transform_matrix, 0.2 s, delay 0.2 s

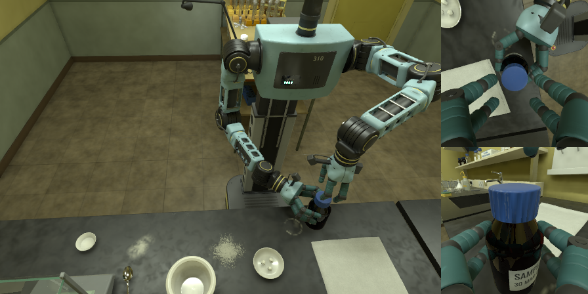R 512 6 74, 67 74 -8, 74 -67 0, 54, tips 20 -35 130, 19 35 131, -19 39 131, -19 -38 131. L 509 3 184, 1 0 -100, -96 27 -1, 47, tips 19 33 131, 19 -30 131, -19 -30 131, -19 30 131. Camera 943 -362 826, -70 6 -72, 7 100 2
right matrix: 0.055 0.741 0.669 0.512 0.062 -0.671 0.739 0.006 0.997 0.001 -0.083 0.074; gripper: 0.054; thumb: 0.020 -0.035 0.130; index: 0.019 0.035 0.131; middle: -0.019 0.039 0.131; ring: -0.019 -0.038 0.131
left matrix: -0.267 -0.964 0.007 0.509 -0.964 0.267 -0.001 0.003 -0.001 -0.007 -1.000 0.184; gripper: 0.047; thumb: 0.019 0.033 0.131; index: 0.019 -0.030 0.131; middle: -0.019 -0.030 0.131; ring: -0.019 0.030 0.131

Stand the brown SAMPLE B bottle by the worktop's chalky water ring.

right matrix: 0.061 0.742 0.668 0.511 0.063 -0.671 0.739 0.006 0.996 -0.003 -0.087 0.070; gripper: 0.039; thumb: 0.019 -0.005 0.122; index: 0.021 -0.011 0.111; middle: -0.017 -0.012 0.110; ring: -0.017 0.011 0.110
left matrix: -0.273 -0.962 0.004 0.510 -0.962 0.273 -0.001 0.003 0.000 -0.005 -1.000 0.182; gripper: 0.061; thumb: 0.019 0.039 0.131; index: 0.019 -0.039 0.131; middle: -0.019 -0.039 0.131; ring: -0.019 0.039 0.131
